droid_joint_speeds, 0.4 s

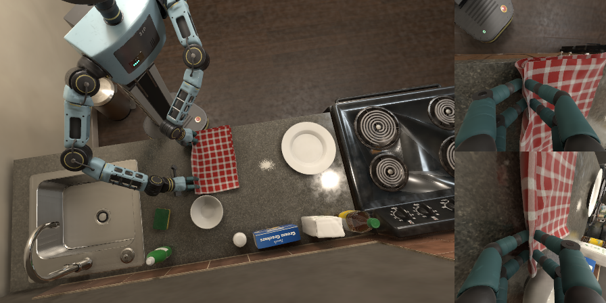R joints 38 62 -66 83 108 -27 -53, 546 -289 940, 50 50 -71, 50 50 71, 1, tips 19 -7 129, 19 11 130, -19 10 131, -19 -7 131. L joints 73 -22 -113 58 -109 79 133, 402 -127 940, 21 20 -96, 68 67 29, 0, tips 18 -1 128, 19 -18 129, -19 -10 131, -19 5 131. Torso joints 861. Camera 740 -278 2153, -13 17 -98, 81 59 -1

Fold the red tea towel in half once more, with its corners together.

[0.00, 0.00, 0.00, 0.00, 0.00, 0.00, 0.00, 0.74, 0.000, -0.092, 0.033, 0.000, 0.115, 0.056, 0.000, 0.124, 0.061, 0.000, -0.123, 0.060, 0.00, 0.00, 0.00, 0.00, 0.00, 0.00, 0.00, 0.74, 0.000, 0.106, 0.034, 0.000, -0.084, 0.039, 0.000, -0.124, 0.059, 0.000, 0.130, 0.057, 0.000]
